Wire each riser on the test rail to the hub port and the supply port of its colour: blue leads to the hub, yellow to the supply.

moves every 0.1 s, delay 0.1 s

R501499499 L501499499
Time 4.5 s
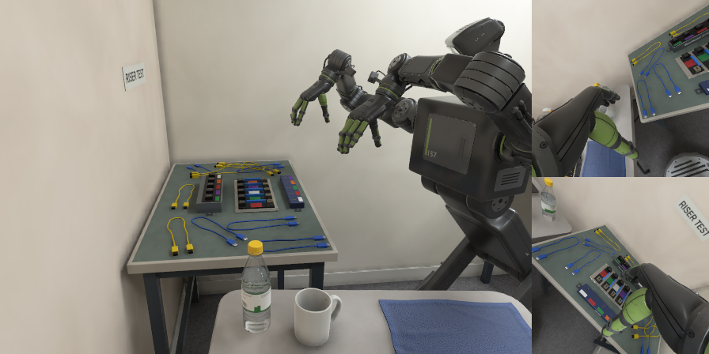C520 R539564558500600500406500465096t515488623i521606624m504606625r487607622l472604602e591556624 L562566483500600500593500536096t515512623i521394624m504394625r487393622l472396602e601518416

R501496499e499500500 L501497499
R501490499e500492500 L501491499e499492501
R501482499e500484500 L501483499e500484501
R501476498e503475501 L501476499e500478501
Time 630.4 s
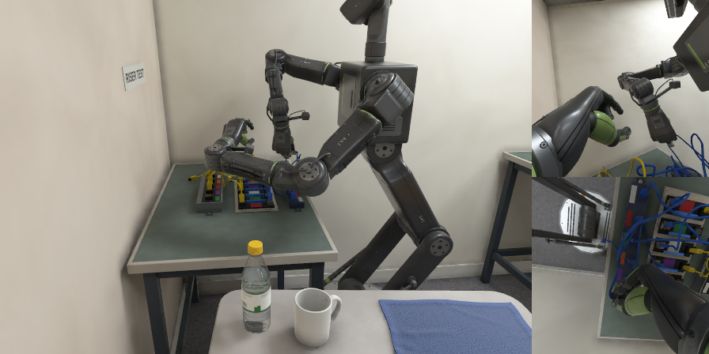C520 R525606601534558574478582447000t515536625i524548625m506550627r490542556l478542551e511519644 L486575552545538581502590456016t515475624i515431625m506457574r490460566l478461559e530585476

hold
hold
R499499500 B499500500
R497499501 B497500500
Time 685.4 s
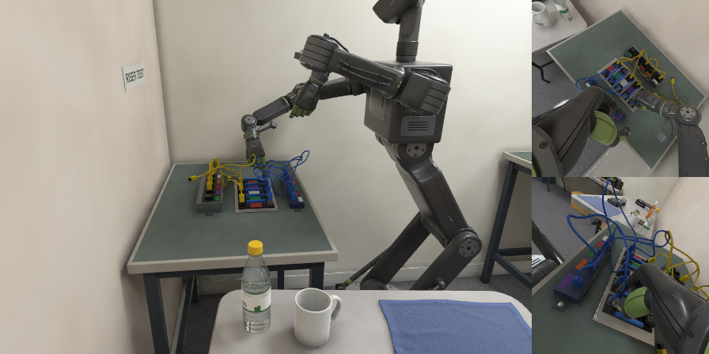C520 R496626597520598494508492401000t516538623i516555626m507545563r490543556l478542551e544554653 L524562590463569563531445578016t515475624i515432625m506457574r490460566l478460559e536508509

hold
R502502500
R501498499
R500497499
R501496499
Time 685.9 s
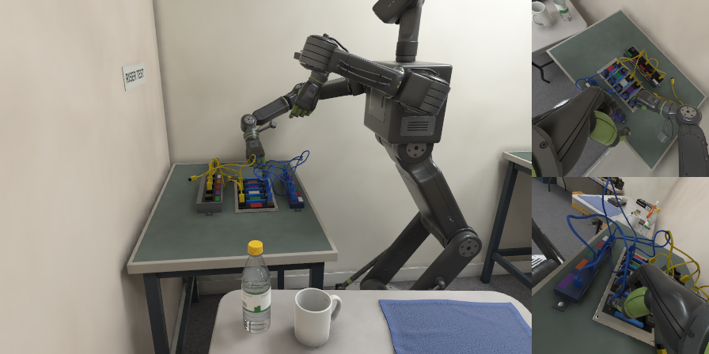C520 R496626597521598495509493401000t515538623i516555626m507545563r490543556l478542551e544554653 L524562590463569563531445578016t515475624i515432625m506457574r490460566l478460559e536508509

R501496499
hold
Rt505534482i509461476
hold
hold
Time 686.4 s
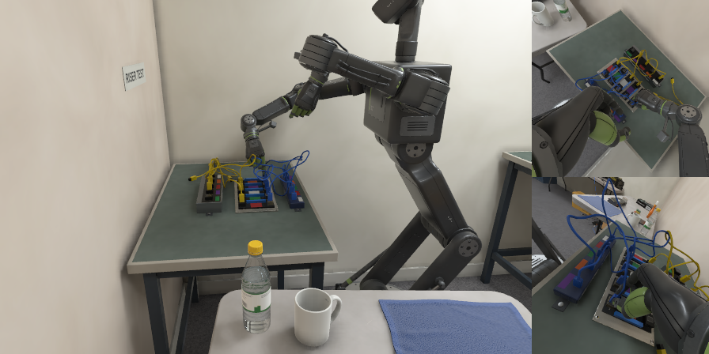C520 R496626597521598495509493401000t515538623i516555626m507545563r490543556l478542551e544554653 L524562590463569563531445578016t515475624i515432625m506457574r490460566l478460559e536508509

hold
R501496499
R500495499
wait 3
R500496500
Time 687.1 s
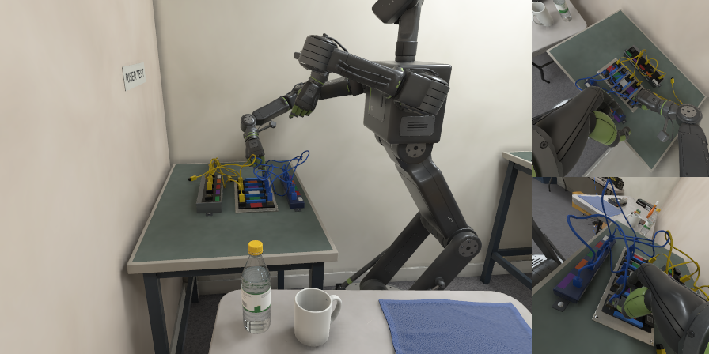C520 R496626597521598495509493401000t515538623i516555626m507545563r490543556l478542551e544554653 L524562590463569563531445578016t515475624i515432625m506457574r490460566l478460559e536508509

Rt503527488i506469484
Rt501509497i502489496
Rt500499500i500501500
Rt500498500i499503500
